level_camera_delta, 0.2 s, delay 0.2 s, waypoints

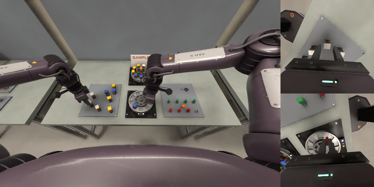R 63 527 298, 1 100 -1, -24 -1 -97, 9. L -343 539 311, 0 100 0, -52 0 85, 39. Base. Head 0 55. Camera 610, 0 83 56, 100 0 0

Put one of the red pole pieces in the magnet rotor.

R447505505501475501491 L500499499500500500500 B500499500 E505500
